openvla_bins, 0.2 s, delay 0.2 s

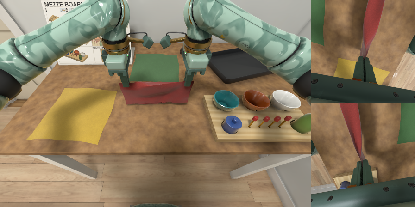R 111 -75 444, 1 62 78, -2 -78 62, 3. L -102 -72 441, 1 63 78, 1 78 -63, 2. Base. Head 0 52. Camera 440, 0 -62 -78

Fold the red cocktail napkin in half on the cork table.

128 128 128 128 128 128 11 128 128 128 128 128 128 10 128 128 128 128 128
